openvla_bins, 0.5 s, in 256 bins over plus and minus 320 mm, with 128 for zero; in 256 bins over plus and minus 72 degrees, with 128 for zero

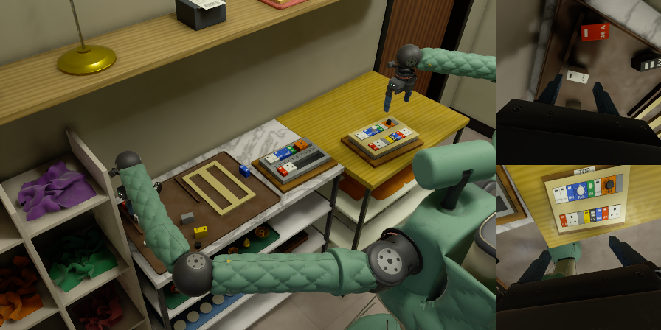R 593 -245 1812, 0 75 66, 81 -39 43, 110. L -399 151 1660, 0 75 67, 64 -51 57, 59. Base. Camera 2130, 0 -75 -67

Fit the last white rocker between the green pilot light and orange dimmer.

128 128 128 128 128 128 255 128 133 132 128 128 128 136 128 128 128
